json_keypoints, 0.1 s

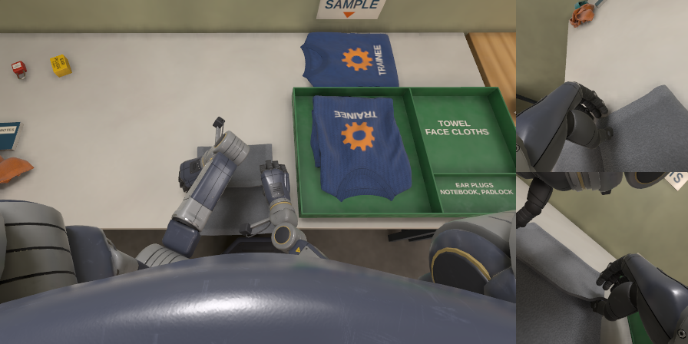R 361 -24 31, 54 9 -84, 82 15 55, 25, tips 14 27 125, 21 67 125, 4 67 125, -13 67 121, -27 69 109. L 357 185 26, -1 4 -100, 10 -99 -4, 25, tips 15 -27 125, 21 -67 125, 4 -67 125, -13 -68 122, -28 -69 109. Base. Head 0 69. Camera 88 0 769, 36 0 -93, 0 -100 0
{"right": {"points": [295.7, -35.3, 131.0, 342.1, -27.7, 18.3, 379.2, -20.8, 43.1], "thumb": [14.5, 27.0, 124.6], "index": [20.7, 67.3, 125.1], "middle": [3.9, 67.1, 125.3], "ring": [-12.9, 67.5, 121.4], "little": [-27.5, 69.4, 109.2]}, "left": {"points": [358.1, 180.8, 145.9, 359.7, 162.6, 25.1, 355.0, 207.7, 26.8], "thumb": [14.7, -26.7, 124.7], "index": [20.8, -67.1, 125.3], "middle": [4.1, -67.0, 125.3], "ring": [-12.6, -67.6, 121.7], "little": [-27.8, -69.4, 108.9]}, "base": [0.0, 0.0, 0.000], "head": [0.000, 1.199]}

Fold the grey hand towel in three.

{"right": {"points": [292.6, -35.3, 132.5, 338.6, -27.8, 19.5, 376.6, -20.7, 44.9], "thumb": [14.6, 26.8, 124.7], "index": [20.7, 67.4, 125.0], "middle": [3.9, 68.1, 125.3], "ring": [-12.9, 68.5, 121.4], "little": [-27.5, 70.4, 109.2]}, "left": {"points": [358.1, 181.8, 148.4, 359.7, 163.0, 27.6, 354.9, 209.2, 29.3], "thumb": [14.7, -25.7, 124.7], "index": [20.8, -66.8, 125.2], "middle": [4.1, -68.0, 125.3], "ring": [-12.6, -68.6, 121.7], "little": [-27.8, -70.4, 108.9]}, "base": [-0.2, 0.0, 0.000], "head": [0.001, 1.197]}
